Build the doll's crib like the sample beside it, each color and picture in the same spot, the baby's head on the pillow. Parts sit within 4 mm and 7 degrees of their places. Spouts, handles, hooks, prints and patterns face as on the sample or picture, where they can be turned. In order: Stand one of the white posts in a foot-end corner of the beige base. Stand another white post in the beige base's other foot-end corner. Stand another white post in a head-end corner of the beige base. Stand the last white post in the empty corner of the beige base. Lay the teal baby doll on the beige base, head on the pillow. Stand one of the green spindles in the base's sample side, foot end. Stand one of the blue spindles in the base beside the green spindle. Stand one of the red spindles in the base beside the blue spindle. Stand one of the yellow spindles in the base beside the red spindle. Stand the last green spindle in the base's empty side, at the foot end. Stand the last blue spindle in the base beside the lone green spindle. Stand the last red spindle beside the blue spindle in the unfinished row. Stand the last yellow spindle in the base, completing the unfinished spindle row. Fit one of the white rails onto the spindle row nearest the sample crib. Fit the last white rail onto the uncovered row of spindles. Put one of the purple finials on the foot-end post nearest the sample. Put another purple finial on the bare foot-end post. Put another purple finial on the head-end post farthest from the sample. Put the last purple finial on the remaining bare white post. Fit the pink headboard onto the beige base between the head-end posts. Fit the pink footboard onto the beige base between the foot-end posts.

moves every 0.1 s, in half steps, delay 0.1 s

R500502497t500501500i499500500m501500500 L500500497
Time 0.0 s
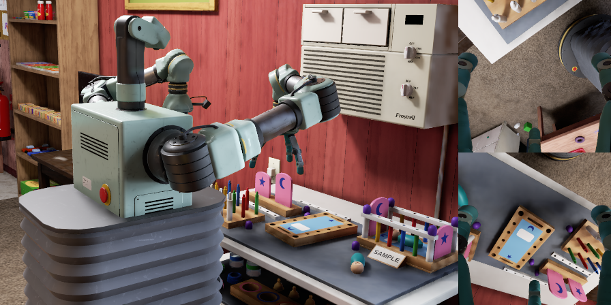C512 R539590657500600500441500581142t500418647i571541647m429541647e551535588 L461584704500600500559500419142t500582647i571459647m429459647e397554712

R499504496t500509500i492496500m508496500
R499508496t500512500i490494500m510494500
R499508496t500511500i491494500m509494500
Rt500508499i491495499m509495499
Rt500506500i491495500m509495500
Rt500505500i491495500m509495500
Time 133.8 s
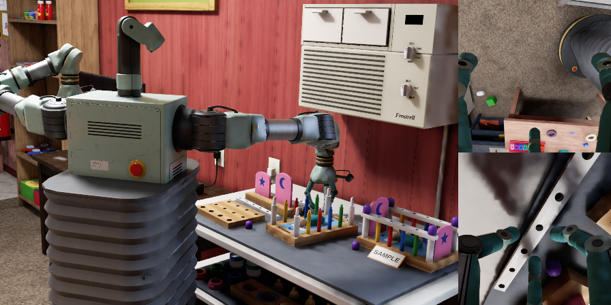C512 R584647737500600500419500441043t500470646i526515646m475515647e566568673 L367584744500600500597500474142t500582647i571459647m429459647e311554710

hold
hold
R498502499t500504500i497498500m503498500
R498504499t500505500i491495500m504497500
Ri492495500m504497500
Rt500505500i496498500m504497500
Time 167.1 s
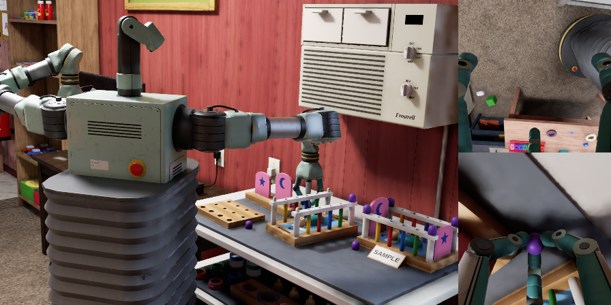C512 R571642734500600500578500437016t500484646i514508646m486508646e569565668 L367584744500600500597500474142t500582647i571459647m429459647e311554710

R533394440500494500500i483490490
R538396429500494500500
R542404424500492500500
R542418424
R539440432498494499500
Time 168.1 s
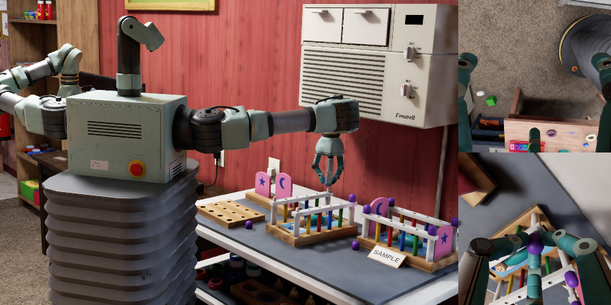C512 R584618714501600500582500443016t500484646i514508646m486508646e577552645 L367584743500600500597500474142t500582647i571459647m429459647e311554710

hold
hold
R499504497t500516492i480488487m521490487
R500506496t500522487i472483479m528486479
R500510496t500523486i471483478m529485478
R500514496
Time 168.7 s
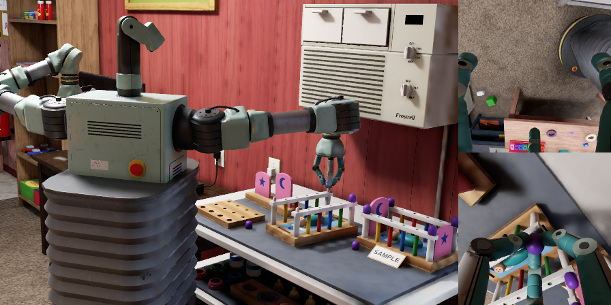C512 R584619713501600500582499443015t500485645i515508646m487508645e577553644 L367584743500600500597500474142t500582647i571459647m429459647e311554710

R499522497
R499528497
R499532497
R500538496
R500536496
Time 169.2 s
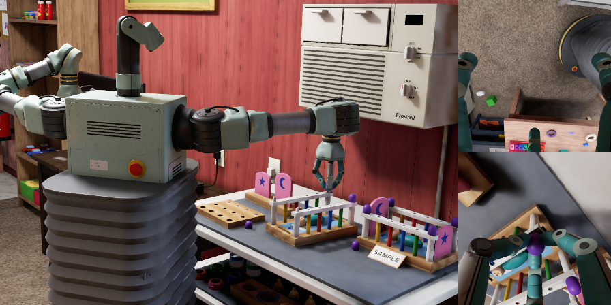C512 R584622713501600500582500443015t500486645i515508646m488508645e577554644 L366584743500600500597500474142t500582647i571459647m429459647e311554710

hold
R501516498
R498508499m528483479
R498506499
hold
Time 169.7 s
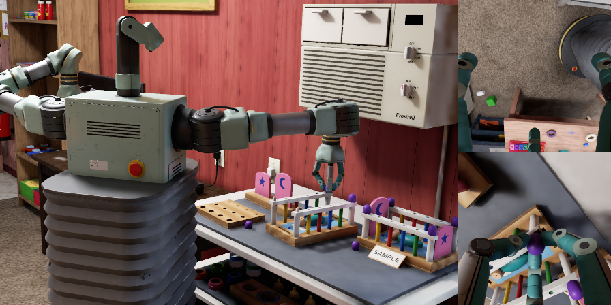C512 R584623713501600501582500443015t500485645i515508645m487508645e577555644 L366584743500600500597500474142t500582647i571459647m429459647e311554710

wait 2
R498504499t500517491i477487485m522487485
R498500499t500506497i491495496m508495496
Rt500499500i501500500m499500500
Rt500498500i501501500m498501500
R498500499t500497500i502501500m498501500
R498496499i502501500m498501500
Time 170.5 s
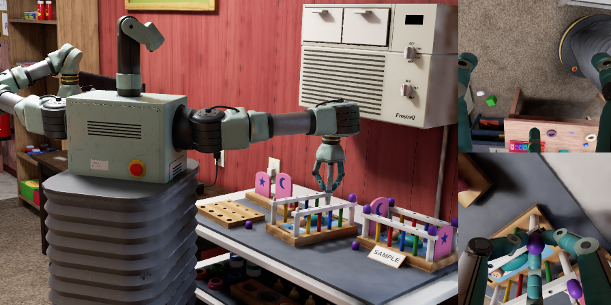C512 R584623713501600500582500443019t500483645i517509646m485509645e577555644 L367584743500600500597500474142t500582647i571459647m429459647e311554710

R497476501i502501500
R494454500500502500500
R482444497500510500500t500498500i501501500m497501500
R465446490500518500500t500497501m497502501
R448458485500530500500t500497501i501501500m497502501
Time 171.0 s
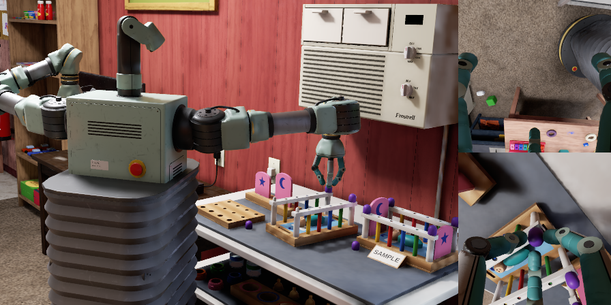C512 R583618713500600500581500442024t500481645i519510646m483510645e577553643 L367584743500600500597500474142t500582647i571459647m429459647e311554710

R430472480500538500500t500497501
R419484475500544500500i501501501
R414494473500548500500m499500500
R414500473500550500500
R411506474500550500500
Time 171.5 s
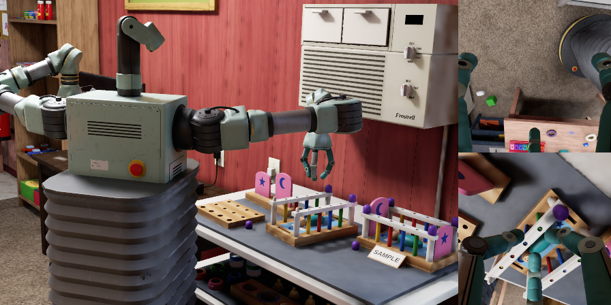C512 R571612709501600500565500424030t500477646i520511647m481512646e577552640 L367584743500600500597500474142t500582647i571459647m429459647e311554710

R411510474499550502500
R411514474499550502500
R411516474500552500500
R411516474500552500500e500504506
R411516474502552501500e498502510
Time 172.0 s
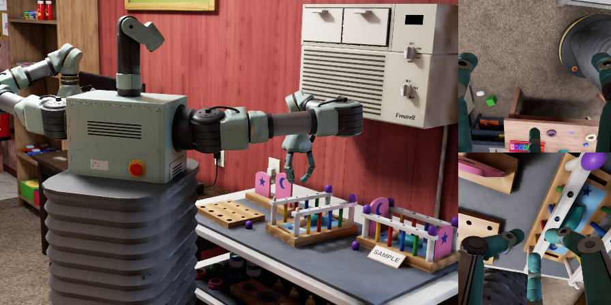C512 R554614704500600500536500407030t500477646i520511647m480511646e578554639 L367584743500600500597500474142t500582647i571459647m429459647e311554710

R411516474502550501500
R411518474499550502500
R411520474499550502500
R415526476499550502500
R419534475500546500500
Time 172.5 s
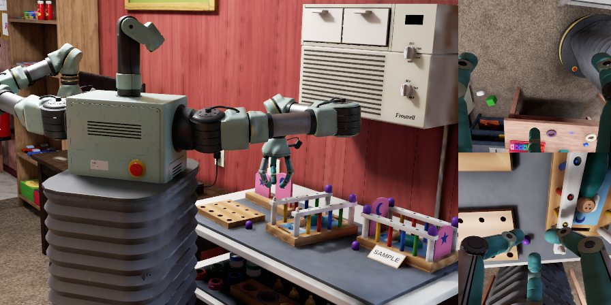C512 R539616700501600500506500400030t500477646i520511647m480511646e577555643 L367584743500600500597500474142t500582647i571459647m429459647e311554710

R425548478500542500500
R433562479500538500500
R442582483500534500500
R453596487502526501500
R467598491499518502500
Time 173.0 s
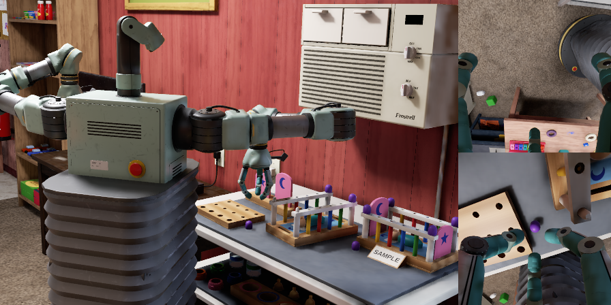C512 R523626695501600500474500403030t500477646i520511647m480511646e576560651 L367584743500600500597500474142t500582647i571459647m429459647e311554710

R479586493
R489560495
R494534498500502500500
hold
hold
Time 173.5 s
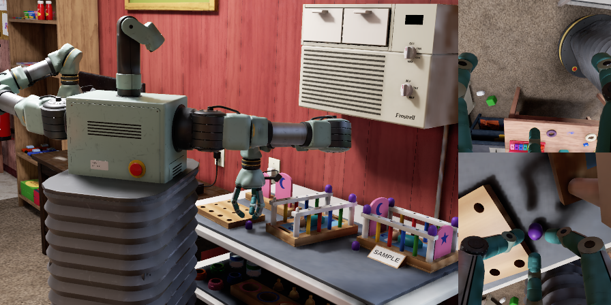C512 R519641694500600499467500406030t500477646i520511647m480511646e574569654 L367584743500600500597500474142t500582647i571459647m429459647e311554710

hold
hold
R500516500
R500528500
R500538500e501512498
R498540499e500512500
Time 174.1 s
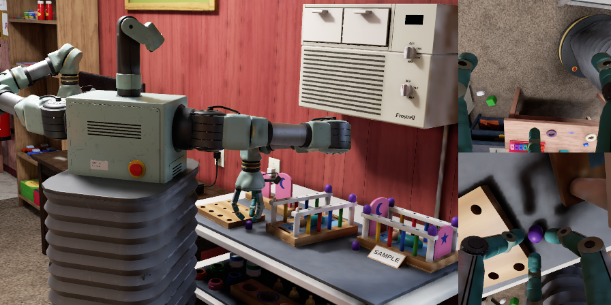C512 R519643694500600500467500406030t500477646i520511647m480511646e574570654 L367584743500600500597500474142t500582647i571459647m429459647e311554710

R498530499
hold
hold
hold
hold
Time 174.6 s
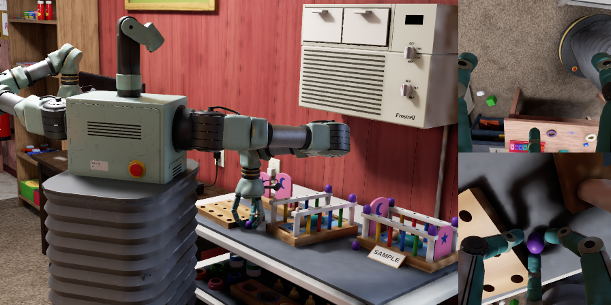C512 R519648694500600500467500406030t500477646i520511647m480511646e574572655 L367584743500600500597500474142t500582647i571459647m429459647e311554710

R498502499t500504500i495498499m503498500
R498504499t500505500m504498500
Ri495497500
Rt500505500i496498500m504498500
Rt500505500i496498500m504498500
Rt500502500i500499500m500500501
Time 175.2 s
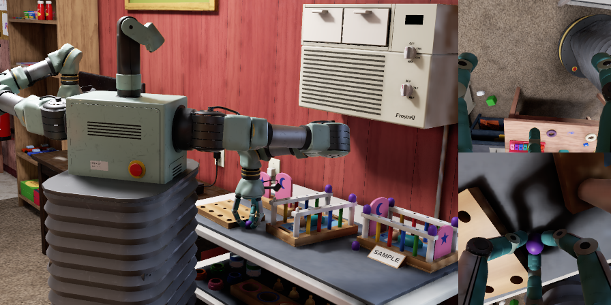C512 R519648693500600500467500406021t500482647i515509647m483509646e574572655 L367584743500600500597500474142t500582647i571459647m429459647e311554710

Rt500505497i493496496m507496496
R498498499t500510495i486492492m514492492
R498482499t500514492i480489488m519489488
R500458500i481489489
R505426498502498501500i482490489
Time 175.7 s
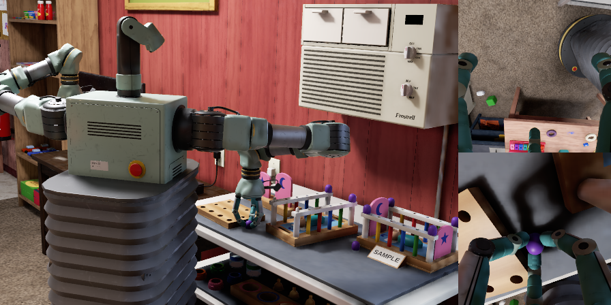C512 R519648693500600500467500406016t500484646i514508646m485508646e574572655 L367584743500600500597500474142t500582647i571459647m429459647e311554710

R510400496500496500500
R522386489500490500500
R535382484500486500500
R553390476500478500500
R567402469500472500500
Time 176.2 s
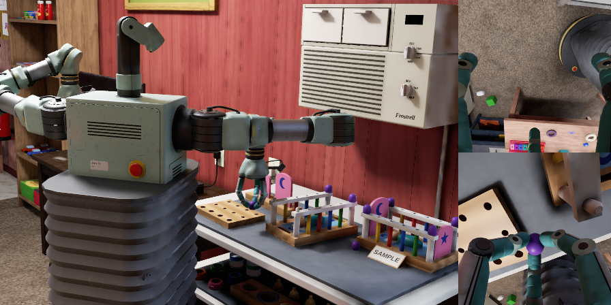C512 R522630692500600500470500405016t500485645i514507646m485508646e576562649 L367584743500600500597500474142t500582647i571459647m429459647e311554710

R572426467498470499500t500512494i482493490
R569452468498472499500t500508496i488498494m512491493
R553488476498478499500i488498495m511490493
R535514484i488499495m512489492
R518522492m512488492
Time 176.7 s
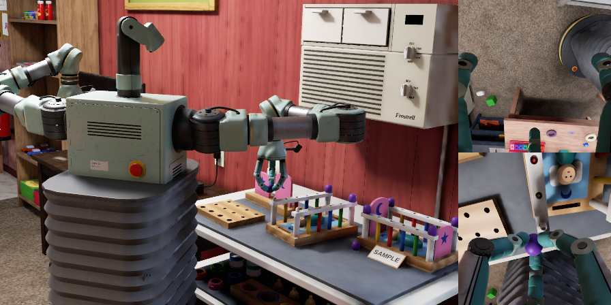C512 R535616687500600500486500401016t500484645i513505645m486511646e579557632 L367584743500600500597500474142t500582647i571459647m429459647e311554710

R508518497501496498500
Rt500509496i488498495m514488492
R498504499t500510496m514488491
Rm515487491
Rt500511495i488497494m515487490
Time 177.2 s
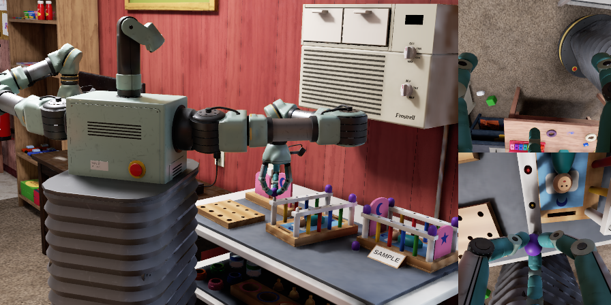C512 R538618686500600500491500400016t500484646i512507645m484510646e579558630 L367584743500600500597500474142t500582647i571459647m429459647e311554710

Rt500513494i484495492m519485488
R499504497t500520489i477491486m526481481
R500506496t500521488i476490484m528481479
R500510496m529480478
R500514496t500521487i476490484m529480477
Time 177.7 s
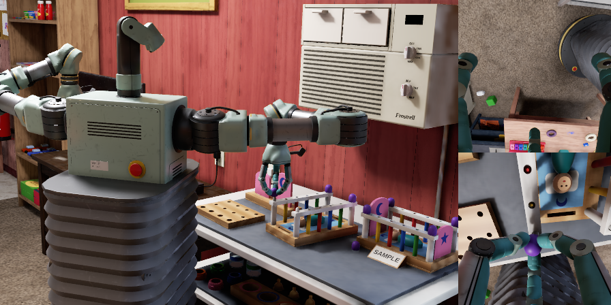C512 R538619685500600500491500400015t500485646i511506645m484509646e579558629 L367584743500600500597500474142t500582647i571459647m429459647e311554710

R499520497t500522487i475490483m530480476
R499526497
R499530497i474489482m531479475
R499536497t499522487m530479476
R499532497t499522487
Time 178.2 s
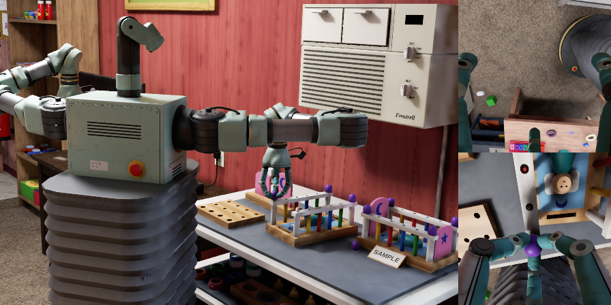C512 R538621685501600501491501400014t500485645i510506644m484509646e579559629 L366584743500600500597500474142t500582647i571459647m429459647e311554710

Rt499522487i475490483
R498512499i474485479m531483477
R498508499
R498506499
hold
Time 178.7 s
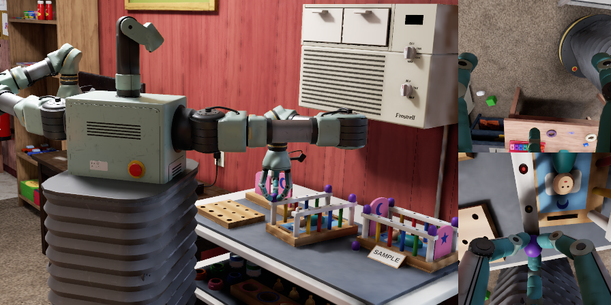C512 R538623685500600501491501400014t500485645i511506644m484509645e579560628 L366584743500600500597500474142t500582647i571459647m429459647e311554710

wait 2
R498504499t500512494i485492491m517490491
R498500499t500501500i499500500m501500500
Rt500499500i501501500m499501500
Rt500498500i502501500m498501500
R497500501t500497499i503501499m498501499
R497496501t500497500i503501500m498501500
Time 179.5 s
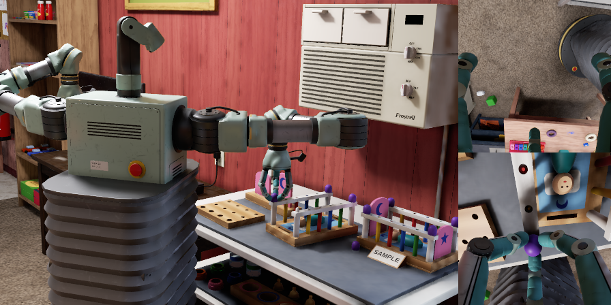C512 R538623685500600500491500400020t500482646i513507645m482511646e579560629 L367584743500600500597500474142t500582647i571459647m429459647e311554710

R501480498500504500500t500497500m498501500
R508462492502510501500i504503501
R530458474504528502500t500497500i504503501
R555466456506546502500t500497501i504503502
R581484440506566502500i503502501m500500501
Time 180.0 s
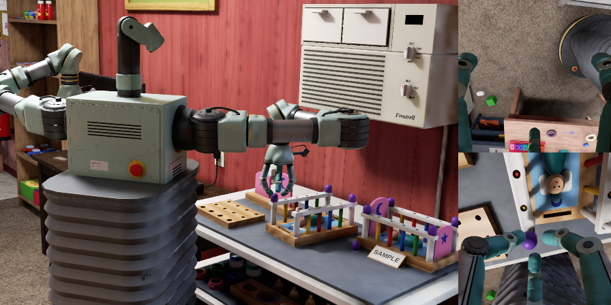C512 R541617683500600501483501401028t500478646i518510646m480512646e579559626 L367584743500600500597500474142t500582647i571459647m429459647e311554710

R595498433508580501500i502502501
R604508432508590501500
R605514433508594501500e467532376
R605518433508594501500e464532388
R605522435508594501500e462538398
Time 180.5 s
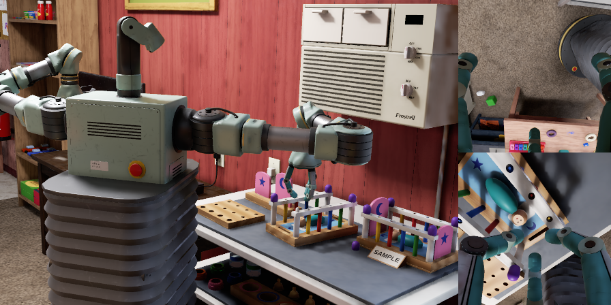C512 R560617670501600507434505425031t500476647i520512647m480512647e576563601 L367584743500600500597500474142t500582647i571459647m429459647e311554710

R600530440508594501500
R597542447508596501500
R592556456509596499500
R590568461508594497500
R587576467508592497500e483532473
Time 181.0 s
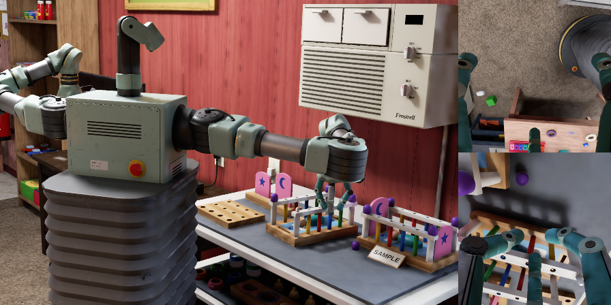C512 R580624660505599511402507481031t500476647i520512647m480512647e569569585 L367584743500600500597500474142t500582647i571459647m429459647e311554710

R583582471508588497500e487534484
R572580478508574497500e490534492
R556572484505556498500
R536550491503534497500
hold
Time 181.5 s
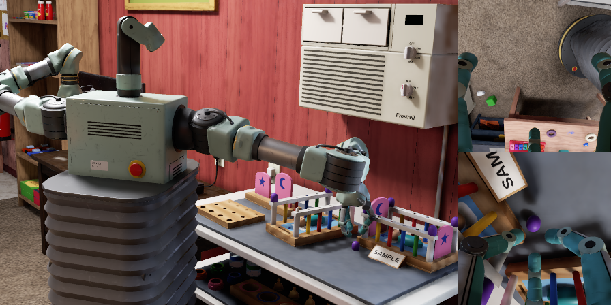C512 R595639655512599511405508531031t500476647i520512647m480512647e567575582 L367584743500600500597500474142t500582647i571459647m429459647e311554710

R506512500501508498500
hold
hold
hold
R497514501
R497528501
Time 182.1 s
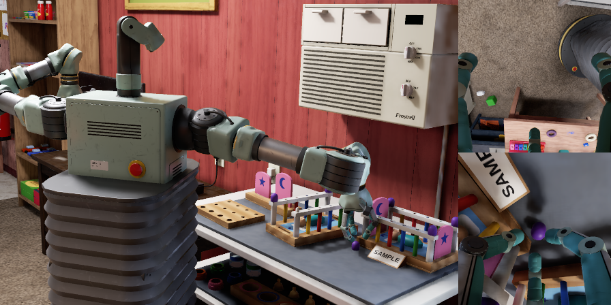C512 R596641654514598511407509537031t500476647i520512647m480512647e567576582 L367584743500600500597500474142t500582647i571459647m429459647e311554710

R497538501
R497540501
R497528501
hold
R497508501
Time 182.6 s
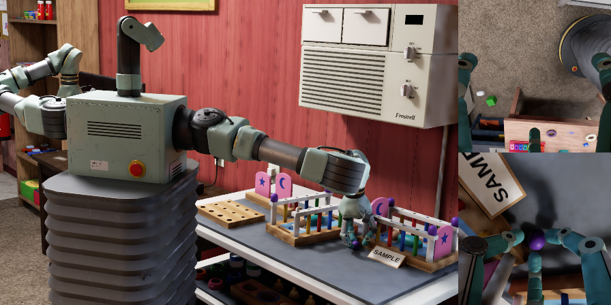C512 R596647654514598511407509537031t500476647i520512647m480512647e567577583 L367584743500600500597500474142t500582647i571459647m429459647e311554710

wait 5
R499500502
hold
hold
R499502502t500505500i496497500m505497500
R499504502
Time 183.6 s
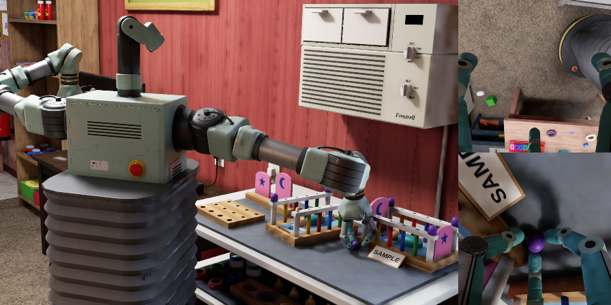C512 R596648655514598511407509537031t500476647i520512647m480512647e567577583 L367584743500600500597500474142t500582647i571459647m429459647e311554710

Rt500505500i495497500m505497500
Rt500505500i495497500m505497500
Rt500505500i495497500m505497500
Rt500502499i496498498m504497498
Rt500507496i489494494m511494494
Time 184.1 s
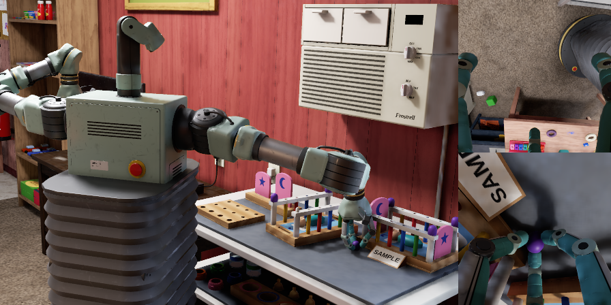C512 R596648655514598511407509537019t500482647i516509648m485509648e567577583 L366584743500600500597500474142t500582647i571459647m429459647e311554710

R497500501500498500500t500513493i482490489m517490489
R488482502500490500500t500515492i481489488m519489488
R476462501499478502500t500512494i484491490m516491490
R454440503498458504500t500509496i487493493m513494493
R436428504496438505500
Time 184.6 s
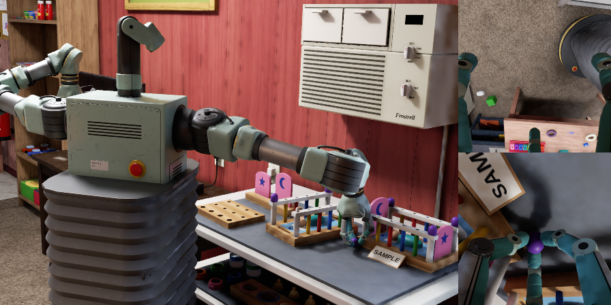C512 R595645655512599512405508530016t500484646i515508646m486507646e567576582 L367584743500600500597500474142t500582647i571459647m429459647e311554710

R422422505498424506500
R415422506498416504500t500510495i486492492m514493492
R410422508500412504500t500512494i484491490m516492491e495482487
R407424511501410503500t500513494i482490489m517491490e497484490
R403428514501410503500t500514493i481489488m518490489e503488499
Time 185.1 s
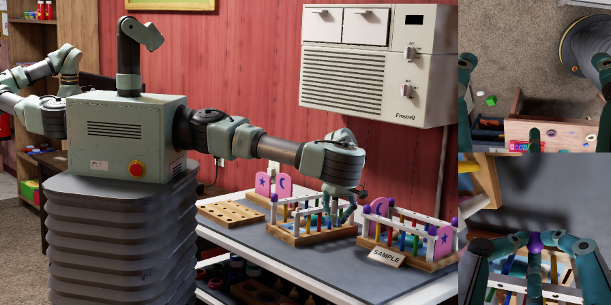C512 R579630656503599515402506479016t500484646i515508646m487508646e566571579 L366584743500600500597500474142t500582647i571459647m429459647e311554710

R402432518502410501500
R399442519503410499500
R401456520503414497500
R413478516503428497500t500512494i483490490m517492490
R432498513503446499500t500510495i485491491m515493492
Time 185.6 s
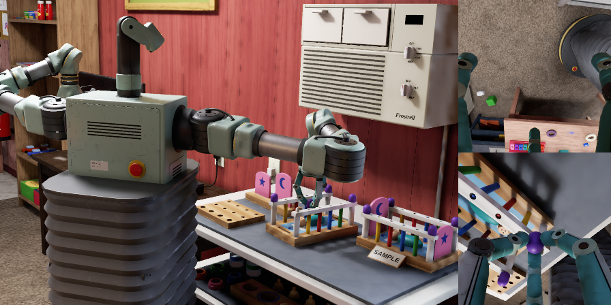C512 R560618659494599515431507428016t500484646i515508646m487507646e567568581 L366584743500600500597500474142t500582647i571459647m429459647e311554710

R458508509503466499500t500509496i487492493m513494493
R476508505
hold
hold
hold
